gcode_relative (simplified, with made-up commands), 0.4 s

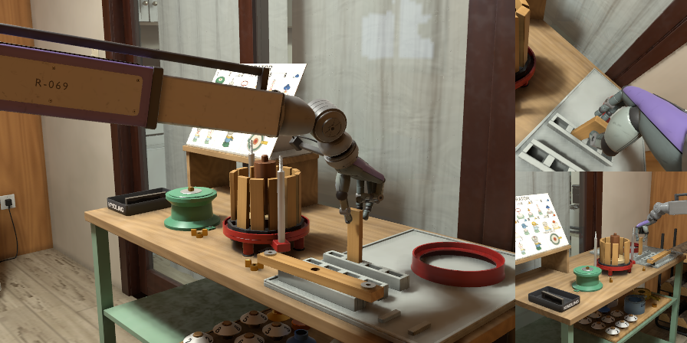R 802 -130 134, -1 0 -100, 100 9 -1, 26, tips 15 27 122, 23 68 123, 6 68 123, -8 31 78, -18 32 70. Base. Camera -13 -948 456, 56 80 -20, 82 -58 -2

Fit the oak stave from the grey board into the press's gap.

G91 G1 X0.2 Y-0.4 Z-0.2 A-0.2 B-0.3 C0.1 S21.6
M100 (thumb) -0.2 3.5 -0.1
M100 (index) 0.0 -5.1 0.1
M100 (middle) 0.0 -2.4 0.0
